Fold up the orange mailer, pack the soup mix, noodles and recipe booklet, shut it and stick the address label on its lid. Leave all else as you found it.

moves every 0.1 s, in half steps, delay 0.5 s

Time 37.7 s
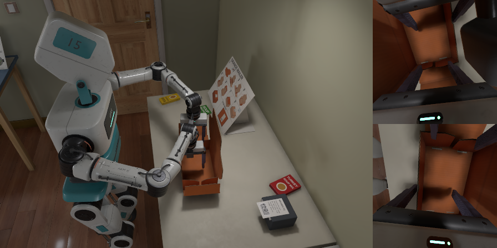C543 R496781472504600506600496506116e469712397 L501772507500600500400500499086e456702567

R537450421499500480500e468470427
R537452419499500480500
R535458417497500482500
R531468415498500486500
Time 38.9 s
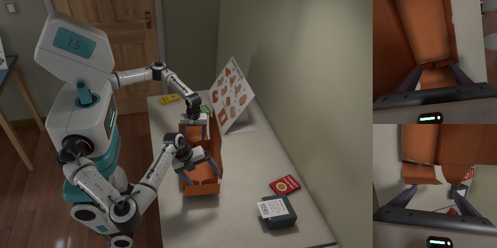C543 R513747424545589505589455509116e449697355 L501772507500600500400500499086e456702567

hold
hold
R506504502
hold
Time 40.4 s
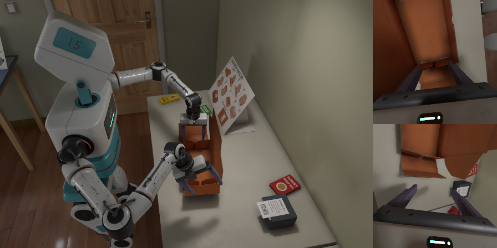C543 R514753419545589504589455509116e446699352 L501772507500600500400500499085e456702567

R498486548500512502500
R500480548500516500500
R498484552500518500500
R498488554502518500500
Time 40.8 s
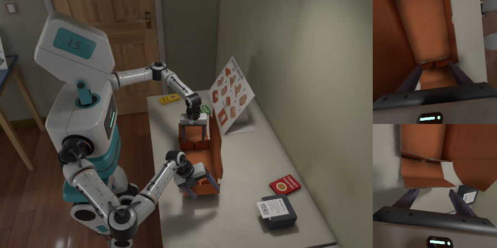C543 R514766424545589504589454508097e447704354 L501772507500600500400500499085e456703567

R500494554502518500500
R500502550500518500500
R499510546500518500500e528498559
R497522540502518500500
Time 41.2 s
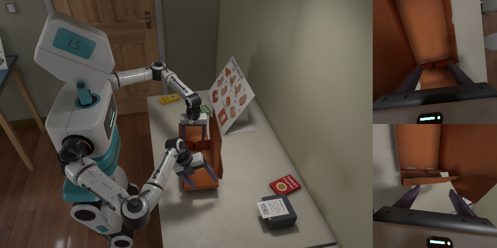C543 R513763435545589499589455499097e455704364 L501772507500600500400500499086e456703567

R499532532500518500500
R499538524500518500500
R499544516502518500500
R500542506502518500500
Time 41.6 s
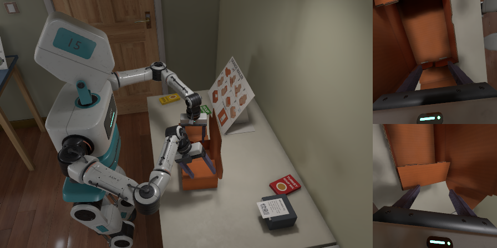C543 R512762445545589493588455487097e463705376 L501772507500600500400500499085e456703567

R500540502500514500500
R504536500500510500500
R506534498500506500500
R502540498
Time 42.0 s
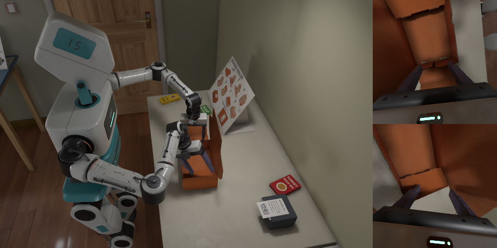C543 R511767452543589487586455475097e467706386 L501772507500600500400500499085e456703567

R498542500
R496540500
hold
hold
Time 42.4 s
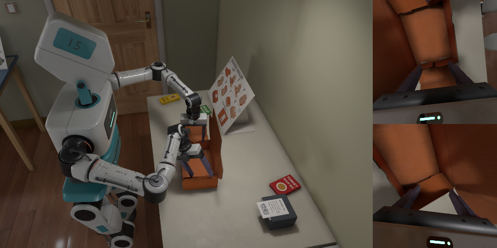C543 R510774453542589483583455467097e467711390 L501772507500600500400500499085e456703567

hold
R496530494
L498530504502500498500
L498496508502500494500
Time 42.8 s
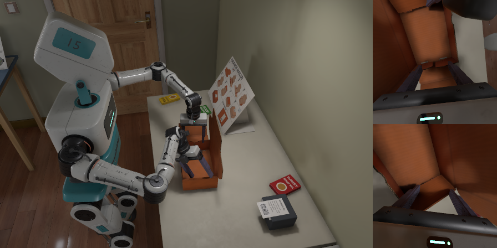C543 R510777453546587482580450467098e467713391 L501772507500600499400500499085e456703567

L498458514502498488500e485472528
L509432524501496476500
L515430532501494466500
L517436537501492462500
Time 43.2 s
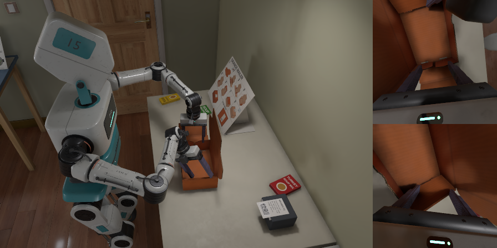C543 R511777453547586482580450467098e467713392 L501772507500600500400500499085e456703567

L517438539503492464500
L515444542503494468500
L512454552503494472500
L504480572501496482500
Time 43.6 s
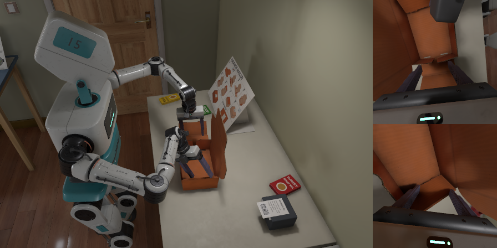C543 R511777453547586482580450467098e467713392 L501762511513599501401513497086e453698572

L499504584500498492500
L498512568
L499510542e467496521
L503506518e486494508
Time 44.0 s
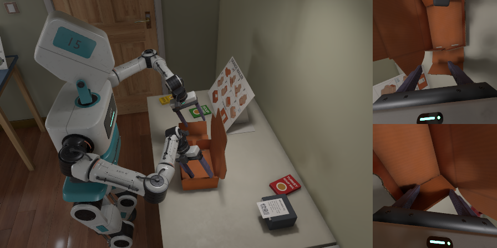C543 R511777453547587482580450467098e467713392 L504748520540592503409540492086e444693583

hold
L504504500
hold
hold
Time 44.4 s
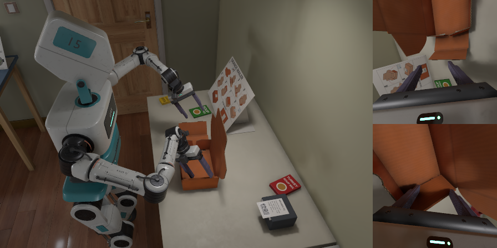C543 R511777453547586482580450467098e467713392 L503748536546589504412546491086e431694594

hold
L502542510500500500511
L503580520
L503596516
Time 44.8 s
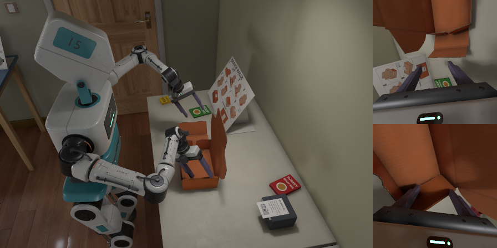C543 R511777453547586482580450467098e467713392 L503748537546589504412546491086e429693596

L502594502
L503578482
L507554464
L507512454
L506476452500496500500e539490473
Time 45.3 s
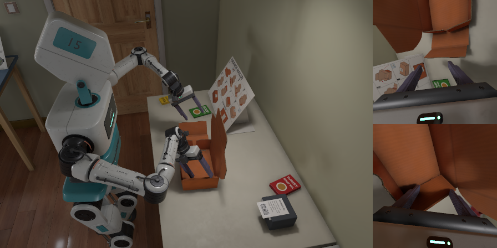C543 R511777453547586482580450467098e467713392 L503757539546589504412546491094e428697597

L506460452500492500500e543480469
L508460452500488502500
L508468450500484502500
L508474446500482500500
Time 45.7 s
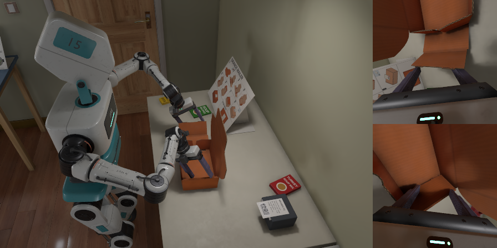C543 R511777453547586482580450467098e467713392 L503773536546589504412546491097e430704595

L508484442500482500500
L508492442500482500500
L508502446500482500500
L506512452500482500500
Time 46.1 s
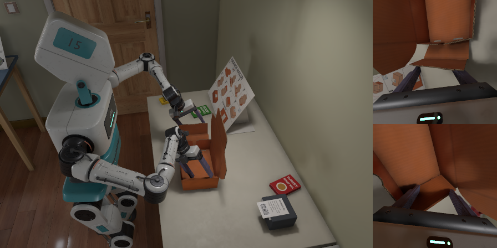C543 R511777453547586482580450467098e467713392 L504766526545589507412546486097e440701588

R494530494504496514500 L505524460500482500500
R494530492504492514500 L505534470498482500500
R494530490502492512500 L503540476498484500500
R494530490502492512500 L503546480498488500500
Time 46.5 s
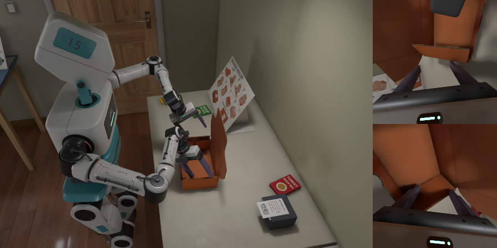C543 R511777453547586482580450467098e467713392 L505761513544589513415546474097e451700575

R494530488502492514500 L503556482496494500500
R494530488502492514500 L503564484496496498500
R496530488502492512500 L504572492
R496530488500492512500 L502584498494500496500e490534512
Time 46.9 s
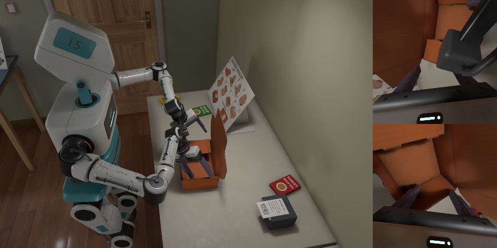C543 R511777453547587483581450469098e467713390 L505764505541589520419546463096e458702564

R508506500500504502500 L508506498500500502500
hold
L512508504500498490496
R498508498500500506500 L502506508
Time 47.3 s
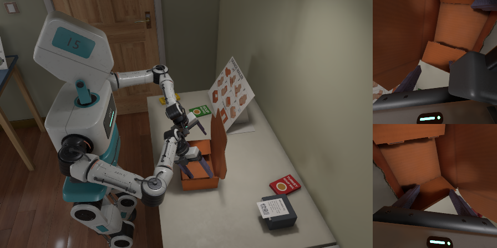C543 R510777452548587486583450474099e466713388 L505766504539589524421545459093e459704560

hold
hold
R496510496500496508500 L498516504498494494500
R496514494500494510500 L494528504496490490500
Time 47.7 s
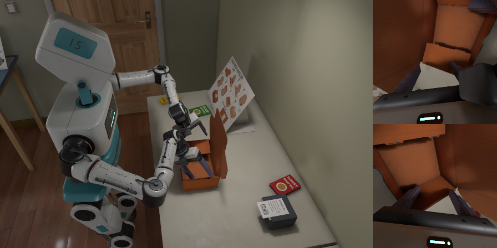C543 R511777452550586486581448474097e466713388 L506766503535591524418542460097e460703558

R494518494500494510500 L496538500
R494520492500494510500 L498542498
R492524490500494512500 L500538504
R492526488500496514500 L500532510
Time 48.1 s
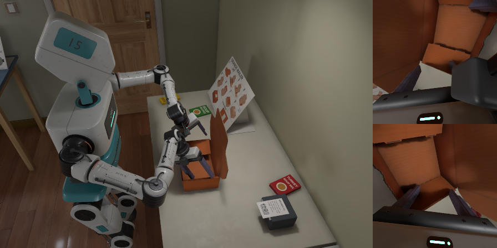C543 R511777452549586486582449474097e466713388 L506766503538590523420544459093e459703560

L500524510500502500500
R492528490500500512500 L500520504502504500500
L500516502502504500500
L500518502502504502500
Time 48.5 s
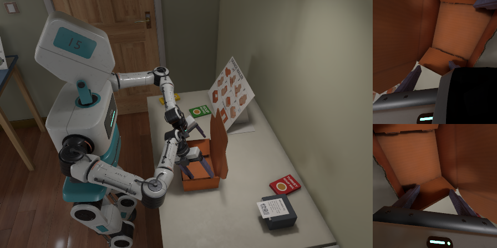C543 R511777452547587488584451477098e466712386 L505772503541588523424547454093e459707560

L498522504500504502500
L496526504500504504500
hold
hold
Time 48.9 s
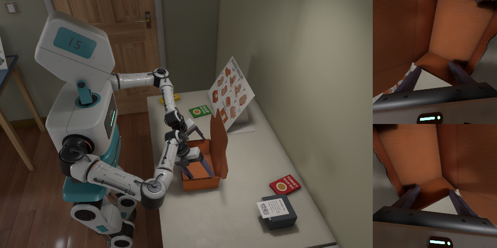C543 R511777452547588489585452479099e466712385 L505776503541588523424547455093e458709560

hold
R505514484498490504500 L508512510502516500500
R517504475496478496500 L519502519506528494500
R525502471498474490500 L521500529508530490500
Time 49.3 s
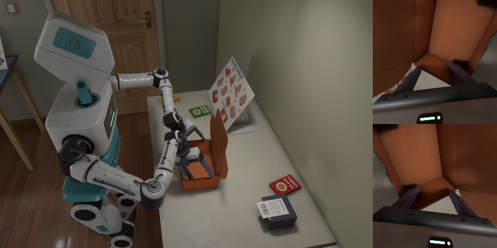C543 R511777452547588490585452479099e465712385 L505777503544587522425549456094e458709561

R521502465498474488500 L511500538510528490500
R513504460494478492500 L501506546510522494500
R511508456490484498500 L500510550512516500500
R511508460486492498500 L499512546
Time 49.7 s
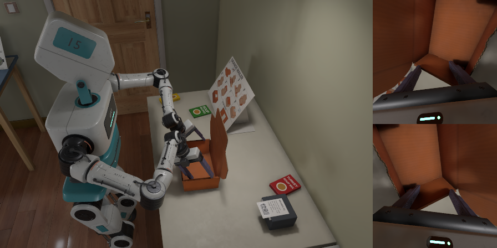C543 R511777451548587491585451483097e465712384 L505777504547586522424552461093e458709562

hold
R509508460 L501512538
L501512536514504502500
hold
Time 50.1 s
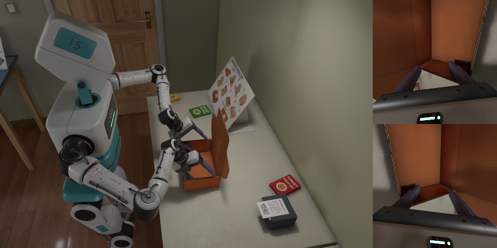C543 R513776450555583505583445497097e461712374 L508775505558581509423558476093e453708571

R509508462486498500500 L501512538
R507510462486502502500 L503514540512498506500
R503514464486506504500 L503516542512494508500
R501520466 L501522540
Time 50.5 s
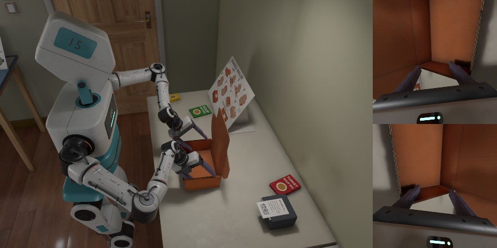C543 R514776450555583506583445499097e460711372 L508775506558581508422558478093e452708572

R499526466486498504500 L497528538514500506500
R497532466 L497536538
R495538466 L495542538514502506500
R493542466484500505500 L491544538
R491548466 L491548538
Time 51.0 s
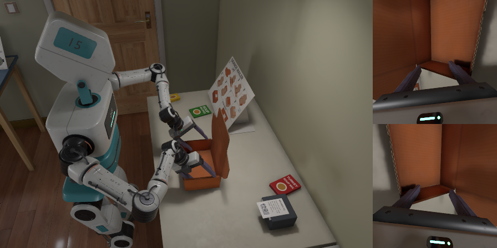C543 R514776449554584505584446496097e461712373 L508776506556582509421557475093e452708572

R489554464486500508500 L487554538
R487558464 L485558538
R487558464
L485556538
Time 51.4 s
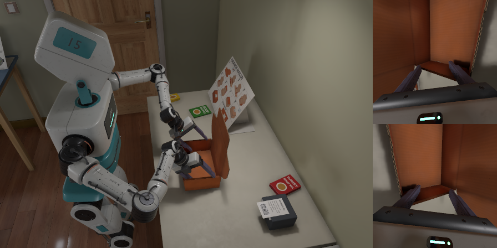C543 R513777449554584505584446496096e460712373 L508777506556583508421556475092e452709572

hold
hold
hold
hold
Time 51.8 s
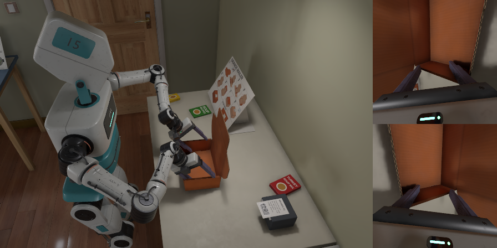C543 R513778449556582505583444496099e460713373 L508778506559580509423559476094e452710572

R487544482486500512503 L493540520513498516507
R490528498486500510500e515494528 L500526504
R494510506 L506506498
R492486512 L506482492
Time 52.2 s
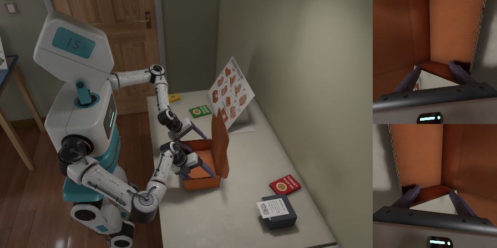C543 R513778449557582505582444496099e460713373 L508778506560580509424560476095e452710572

R478448511 L488442488502504508500e510458494
R466410503498500504500 L462410489
R458406495500506504500 L448406496
R462422487500514506500 L446418502
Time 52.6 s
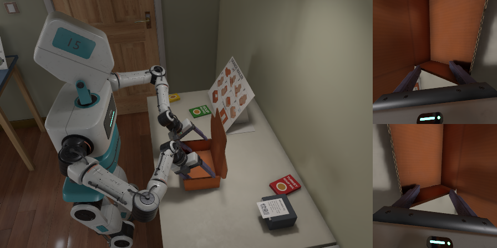C543 R513778449557582502582443497099e461713375 L508778506559580513424560476095e453710569

R467444471502524508500 L448444514
R468462453506532512500 L457468521
R468478431508536514500 L475488517
R467488417508536512500e468490445
